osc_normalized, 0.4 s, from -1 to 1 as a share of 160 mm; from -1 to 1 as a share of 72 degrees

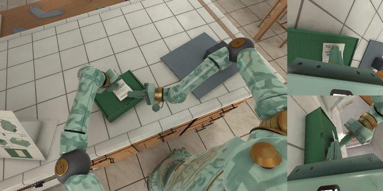R 520 -35 1023, 72 68 -16, 24 -1 97, 0. L 614 -16 1016, 15 -39 -91, -11 -92 38, 0. Base. Camera 230 85 1648, 35 -24 -91, -64 -77 -5

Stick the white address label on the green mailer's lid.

[0.005, -0.001, 0.000, 0.000, 0.000, 0.000, 0.99, 0.003, 0.000, -0.014, 0.000, 0.000, 0.000, 1.00, 0.000, 0.000, 0.000]
